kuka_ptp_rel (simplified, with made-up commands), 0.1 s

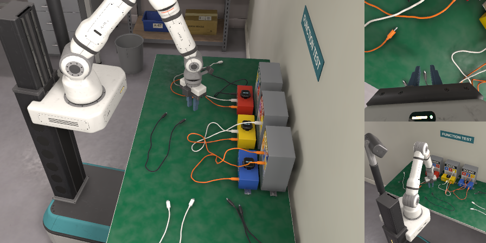R joints -17 35 123 1 22 -39, 477 125 65, 0 0 -100, 82 -57 0, 25. Torso joints 540. Base. Camera 719 -1058 1090, -17 71 -68, 97 23 0

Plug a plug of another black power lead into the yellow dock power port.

PTP_REL {A1 0.54, A2 -0.34, A3 1.11, A4 -0.51, A5 -0.63, A6 -1.78}
